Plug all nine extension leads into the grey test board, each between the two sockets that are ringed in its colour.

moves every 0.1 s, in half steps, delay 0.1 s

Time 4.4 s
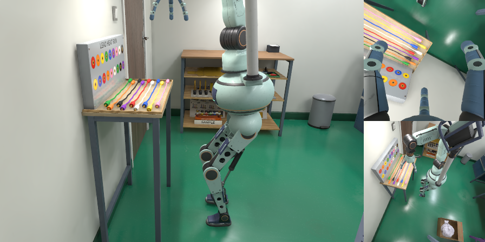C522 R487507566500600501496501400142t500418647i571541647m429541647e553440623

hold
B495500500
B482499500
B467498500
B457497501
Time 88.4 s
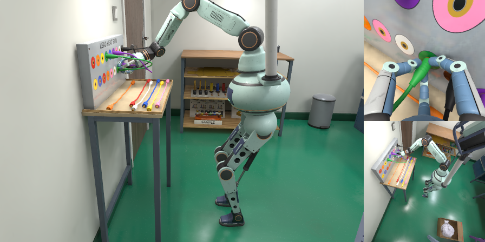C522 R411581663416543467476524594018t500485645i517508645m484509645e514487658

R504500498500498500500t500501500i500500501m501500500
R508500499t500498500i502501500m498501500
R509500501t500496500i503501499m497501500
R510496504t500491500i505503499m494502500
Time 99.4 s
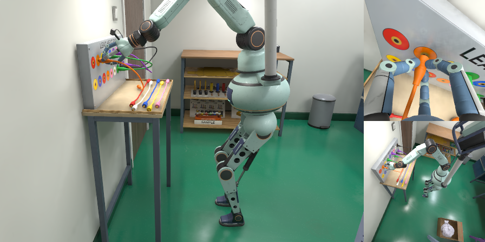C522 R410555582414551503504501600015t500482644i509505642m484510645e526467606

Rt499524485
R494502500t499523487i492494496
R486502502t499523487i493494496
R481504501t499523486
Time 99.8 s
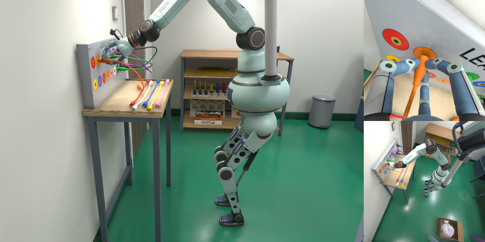C522 R410554582414551503504501600015t500482644i509505642m484510644e526468606

R479506502
R477506503
R479506502
R479506502t500521489i481489485m527484482
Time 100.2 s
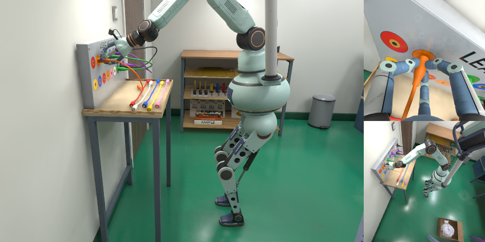C522 R408554582414551503504501600015t500482644i509505642m484509644e525469606

hold
hold
hold
R494504500t500516492i486491490m521487487
R504500500500500500500t500505498i495497497m507495497
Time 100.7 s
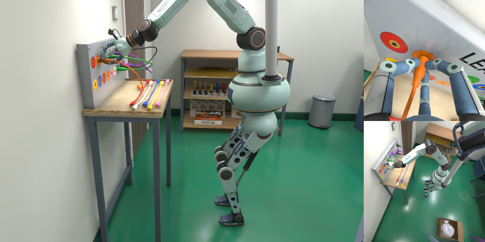C522 R408554582414551503504501600014t500482644i508505641m485510644e525469606

R504500500t500499500i501500500m499500500
R503496503t500497500i502502500m497501500
R513476516i503502500
R525456531
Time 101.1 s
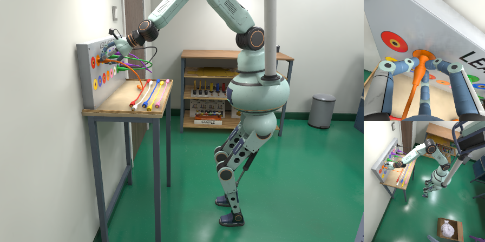C522 R408554582414551503504501600018t500479645i509505641m483512645e526468607

R536456535500502500500i503502501m499500500
R541472533502506499500t500498501i508504503m497501501
R559498532507516495500t500496502i509505504m496501502
R579522535510528494500t500496502i509505504
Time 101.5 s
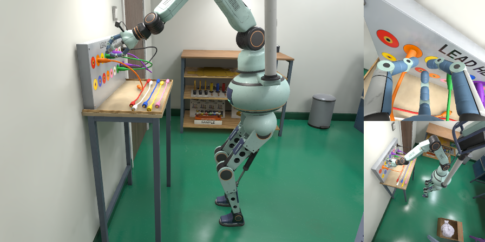C522 R416546589414551505506501600023t500479644i513508642m482512645e533460611

R590540535512534493500t500497501i506503502m497501501
R594552535513536490500t500504500i498498501m504497500
R593562533513536488500t500504500i498499500m503498499
R588566531512536487500t500510496i488493494m513492494
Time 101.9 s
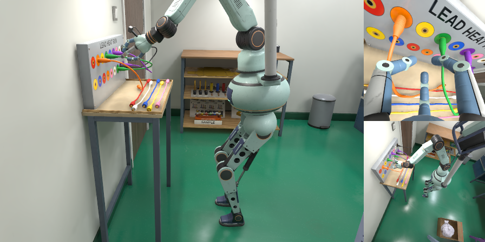C522 R434553597421554528528492596033t500475646i521512646m479513646e538457608

R586570532512536487500t500504500i497498500m504498500
R583574535511536485500
R578576537510536483500i502501503m498501503
R577580540510538483500t500502501i499499501m501499501
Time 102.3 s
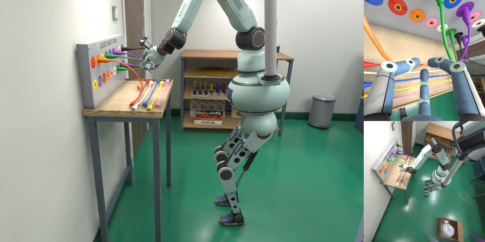C522 R454568605436558551550481585019t500482645i515508645m486508645e536460602

R567580544508536484500t500503501i497498501m503498501
R559582549506536483500t500503500i498499500m502499500
R541576552504532483500t500510495i487492493m514492493
R523568556502528484500t500501499i499499499m502499499
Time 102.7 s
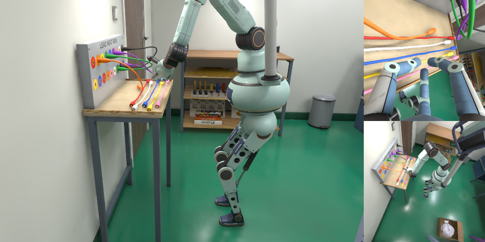C522 R469585615459561568567469567015t500484647i514508647m487508647e528470597

R495552556502520488500t500508496i489494494m511494494
R467538557501514493500t500513493i484491489m516491489
R437522558500508496500t500518490i479488484m521488484
R418508559t500493504i506504504m494504504
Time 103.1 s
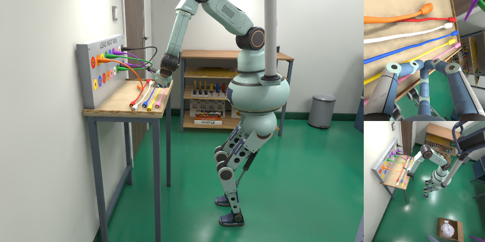C522 R469597627477562575574462555000t500492643i506503642m494503643e518480600

R418502553t500494504
R424500546t500494503i507505504m493504504
R429498542i504503502
R430498541t500494501i506504501m493504501
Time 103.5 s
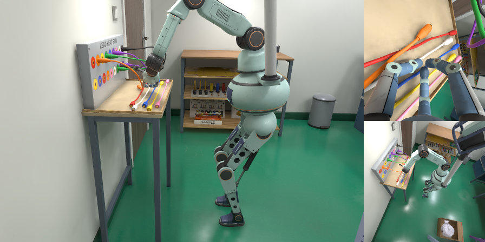C522 R452599639479563575575461554009t500487646i511506646m490506646e512486607

R437498536t500489500i510506500m490506500
R448500532
R471500518
hold
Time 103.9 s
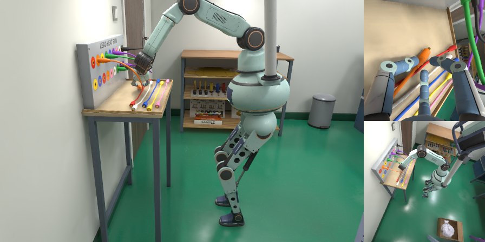C522 R439598648479563575575461554028t500477647i519511646m481511646e507492613

hold
hold
hold
R502506516497496499500
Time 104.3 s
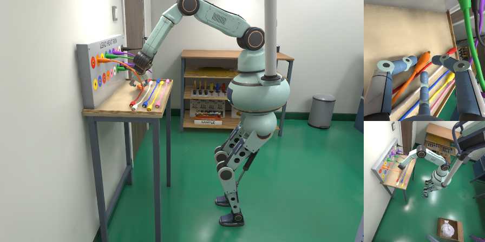C522 R438598648478563575575461554034t500475646i522513646m479512646e507492613

R505514533497492499500
R505520533497492499500
R502522521497494499500
R495514509
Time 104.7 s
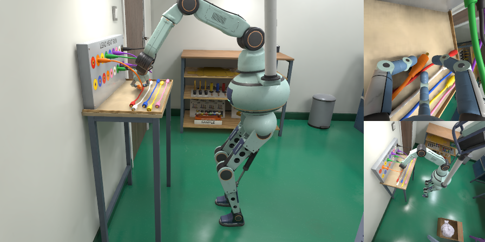C522 R438601654475564573572462558034t500475646i522513646m479512647e507492616

R486504497
R480500493
R482500492
R494500496
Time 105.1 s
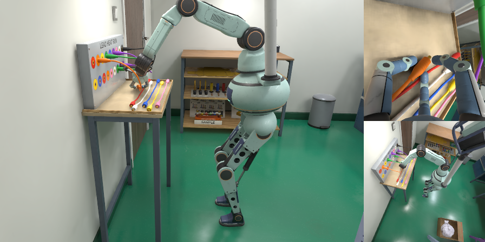C522 R436603654475564572571462559034t500475646i522513646m479512647e506494617

R504502500
R505506502
R501512502
R500514500
